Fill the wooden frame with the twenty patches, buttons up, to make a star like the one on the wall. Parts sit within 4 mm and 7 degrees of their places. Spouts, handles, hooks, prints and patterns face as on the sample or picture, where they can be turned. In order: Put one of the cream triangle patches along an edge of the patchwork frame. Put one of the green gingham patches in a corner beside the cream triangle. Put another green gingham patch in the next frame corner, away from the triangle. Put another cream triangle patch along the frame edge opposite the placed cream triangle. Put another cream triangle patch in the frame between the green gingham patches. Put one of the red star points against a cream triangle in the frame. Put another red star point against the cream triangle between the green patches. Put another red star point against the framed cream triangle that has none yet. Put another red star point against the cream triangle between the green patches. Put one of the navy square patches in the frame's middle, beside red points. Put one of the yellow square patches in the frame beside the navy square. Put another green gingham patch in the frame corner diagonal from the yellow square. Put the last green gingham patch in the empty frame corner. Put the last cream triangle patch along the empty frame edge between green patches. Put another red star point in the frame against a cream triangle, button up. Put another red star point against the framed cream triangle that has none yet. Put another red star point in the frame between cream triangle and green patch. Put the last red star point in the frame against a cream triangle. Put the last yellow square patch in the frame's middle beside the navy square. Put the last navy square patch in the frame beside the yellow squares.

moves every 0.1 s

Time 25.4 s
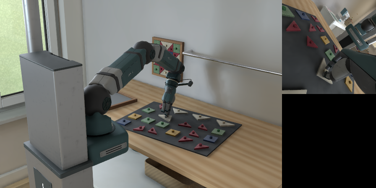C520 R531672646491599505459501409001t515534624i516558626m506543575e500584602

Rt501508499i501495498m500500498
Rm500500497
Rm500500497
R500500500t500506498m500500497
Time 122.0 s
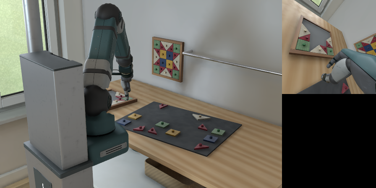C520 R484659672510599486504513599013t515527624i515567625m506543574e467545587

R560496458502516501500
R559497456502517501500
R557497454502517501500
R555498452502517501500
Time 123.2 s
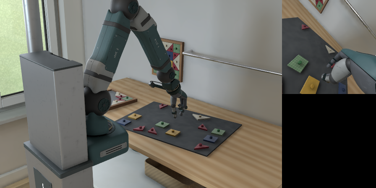C520 R542657609499600495573504568013t515527624i515567625m506543574e483533557

R538503435503521499500
R536504434502521499500
R531505437502519499500
R526506443501517499500
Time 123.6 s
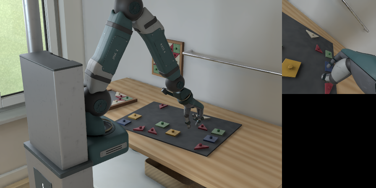C520 R555659585499600499590501544013t515527624i515567625m506543574e487532549

R519507454501514499500
R514507466501510499500
R510507477500506499500
R506507485499503500500
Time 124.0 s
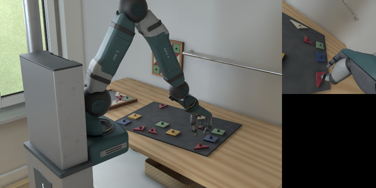C520 R560662573500600500595500532013t515527624i515567625m506543574e491533545

R503505492
hold
hold
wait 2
R500508499
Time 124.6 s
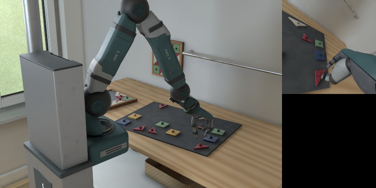C520 R560663571500600500595500532013t515527624i515567625m506543574e492534545

R500516499500501500500
R501519499
R501517499t500505500i501496500
R500514499
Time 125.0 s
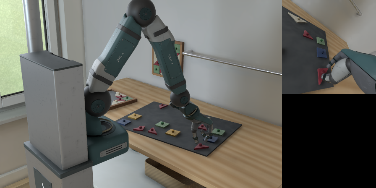C520 R560669571499600500595501531011t515528624i515566625m506543574e498537547

R500510500t500505500i500495500
R500505500t500504500i500496500
Rt500504500i500496500
Rt500505500i501495500
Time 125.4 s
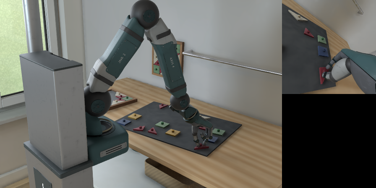C520 R560672571500600500595500531004t515533625i515561626m506543574e501539547

Rt500499500i501495500
Ri501495500
Rt500503499i500498499
Rt500507498i500496498m500500498
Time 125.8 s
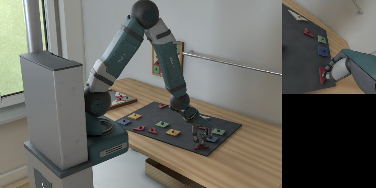C520 R560672571500600500595500531002t515533625i516557626m506543574e501538547

Rm500500497
R500499500t500505499m500500497
R500493501i500498499m500500497
R498485505500499500500i500498499m500500497
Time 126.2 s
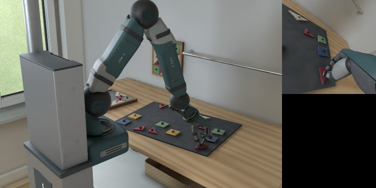C520 R560671571500600500595501531000t515536624i516556625m506544571e500538547

R492479520500494500500
R484479537500489500500
R477482552500485500500
R472486562500483500500
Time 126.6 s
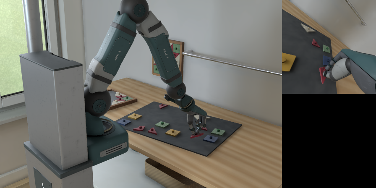C520 R555663584500600499590500544000t515537624i516556625m506544569e491534549

R468490566501482500500
R464492567501481500500
R461494566500481500500
R459495565500482500500
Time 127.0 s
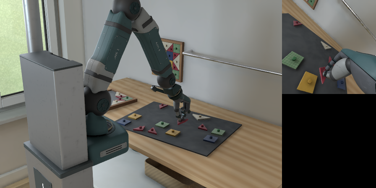C520 R542659610501600499575500566000t515537624i516556625m506544569e485533557

R457497564501482501500
R455498564501483501500
R452498562501483501500
R450499560501483500500
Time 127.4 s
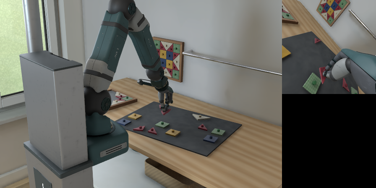C520 R525658635500600499557501582000t515537624i516556625m506544569e480535566

R449500558501484500500
R448501556500485501500
R446501554500485501500
R444501553501485500500
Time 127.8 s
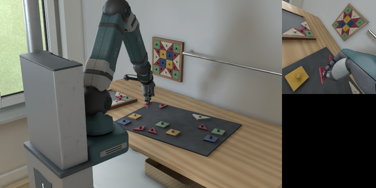C520 R505658657500600499537501593000t515537624i516556624m506544569e475539576

R442502551501486500500
R441503549501486500500
R440504546501487500500
R439505544501488501500
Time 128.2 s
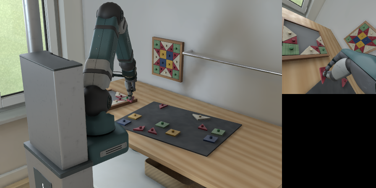C520 R482659677501600499518501598000t515537624i516556625m506544569e468545586

R441507540500489501500
R446508535500490500500
R456509526501492500500
R468508518501494500500
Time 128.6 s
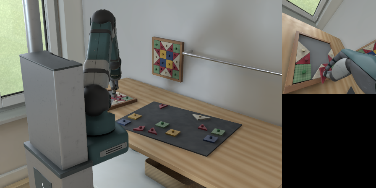C520 R461662692501600499504501600000t515537624i516556625m506544569e460552595

R480508511
R487507507501498500500
R493506503
hold
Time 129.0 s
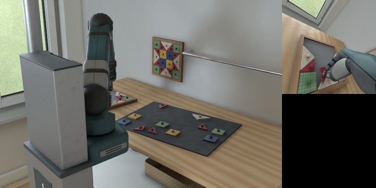C520 R456665695501600500500500600000t515537624i516556625m506544569e458556598

hold
hold
hold
R500505499500501501500
R500510499500502502500
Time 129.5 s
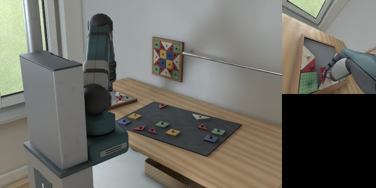C520 R455666695500600500501500600000t515537624i516556625m506544569e458556599

R500512499
R500510499
R501506497500500500500
R502502495
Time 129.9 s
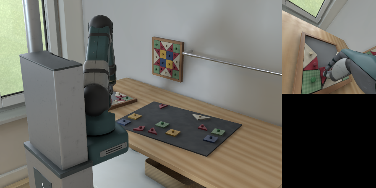C520 R455670694499600500502500600000t515537624i516556625m506544569e458558600

R503501495500501500500
R502501495i500499500
R501501497t500501500
Rt500499500i500501500
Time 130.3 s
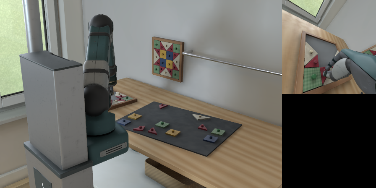C520 R456670692499600500503500600000t515537624i516556625m506544569e458557600

Rt500496500i500503500
Rt500494500i499505500
Rt500492500i499509500m500500502
Rm500499503
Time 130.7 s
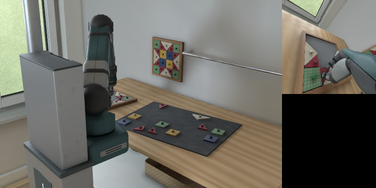C520 R456670692499600500503500600008t515530624i515563625m507544570e458557600

Rm500499503
Rm500500502
Rm500500502
hold
Rm500501502
hold
R500499500
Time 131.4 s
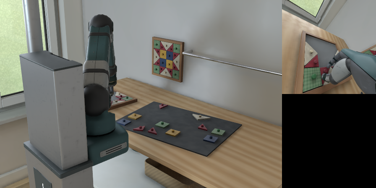C520 R456670692499600500503500600012t515527624i515566625m507544574e458557600

R500493500
R501486498
R505481486500501500500
R510479472500502500500
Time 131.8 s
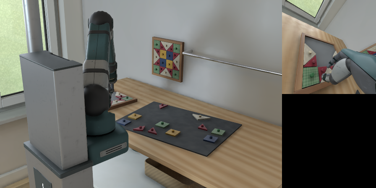C520 R457665689499600500504500600012t515527624i515566625m507544574e459553596

R516481457500503500500
R521486447500504500500
R524492441499505500500
R524495439499506500500
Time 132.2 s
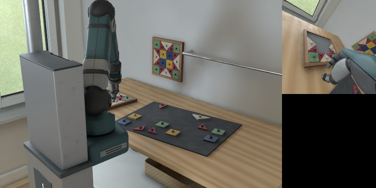C520 R466659667499600500510500599012t515527624i515566625m507544574e461541583

R524498439499506500500
R524500440499506499500
R522503446499506500500
R519504454499506500500
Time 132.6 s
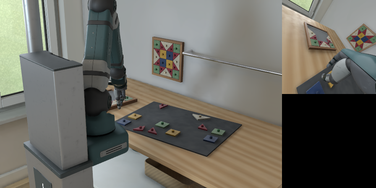C520 R474659644500600500519500598012t515527624i515566625m507544574e463533569

R515505465499505500500
R511506475499504500500
R508507484
R505506490500501500500
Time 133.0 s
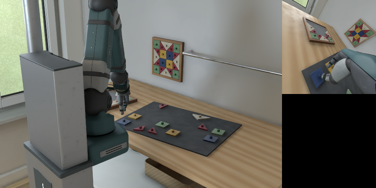C520 R478662634500600500524500597012t515527624i515566625m507544574e465532565

R503504495500501500500
hold
hold
hold
hold
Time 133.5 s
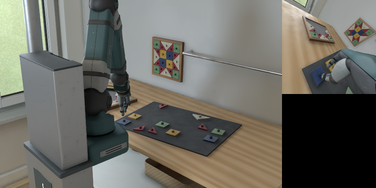C520 R478663633500600500525500597012t515527624i515566625m507544574e465532565

R501508500
R501516500
R501520500
R500518501t500504500i500497500
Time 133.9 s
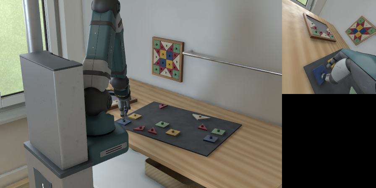C520 R478669633500600500525500597012t515528624i515566625m507544574e466534570

R500514500
R500509500t500504500
R500504500t500503500i500497500
R500501500t500503500
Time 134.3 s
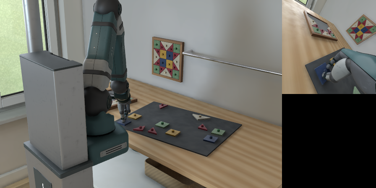C520 R478672634500600500525500597006t515532624i515563625m507544574e468537575

Rt500503500i500497500
Rt500503500i500497500
Rt500503500
Rt500504500i501497500
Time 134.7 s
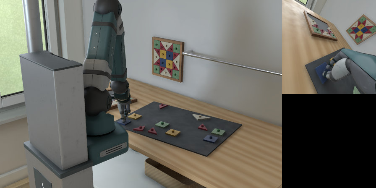C520 R478672634500600500525500597001t515535624i516560625m507544574e468537575

Rt500499500i500498500
Rt500502499m500500499
R500499500t500503499i500498499m500500497
R500493500t500505499i500497499
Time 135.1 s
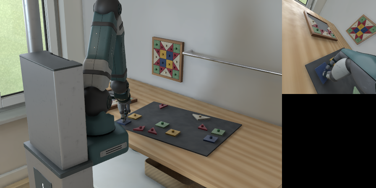C520 R478672634500600500525500597001t515536624i516559625m507544573e468537575

R500485503t500504499m500500497
R497478516500500501500m500500497
R494476531500500503500m500500497
R491479547499502505500
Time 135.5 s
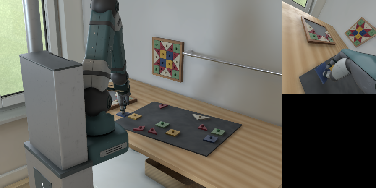C520 R477663642497600500525501597000t515536624i516559625m507544569e465534570

R489484557499503506500
R487489563500504507500
R486492564500505507500
R487495563499506507500
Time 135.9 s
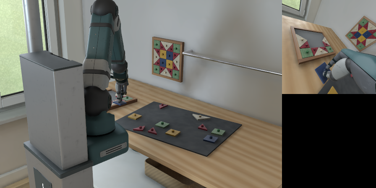C520 R471658668487599499531505595000t515536624i516559625m507544569e464539579

R487497563499507507500
R487500563500507507500
R487502563500507507500
R488504558500506506500
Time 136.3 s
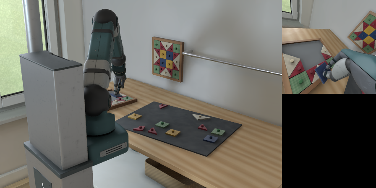C520 R466658694477597498539511592000t515536624i516559625m507544569e463551594

R490505551500506505500
R492506539500504504500
R494507529501503503500
R497508518
